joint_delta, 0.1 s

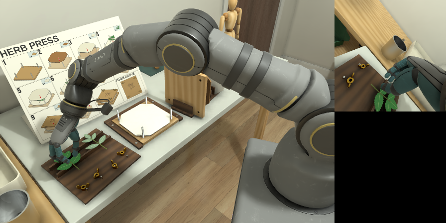R joints -2 60 -14 64 -123 -61 73, 600 48 72, 0 0 -100, 32 95 0, 13, tips 13 26 104, 18 52 105, 3 52 105. Torso joints 578. Base. Camera 186 409 586, 29 -74 -61, -94 -34 -2

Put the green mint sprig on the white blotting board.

R504511503503505508487501t500500500i499500500m500501500 B500500500
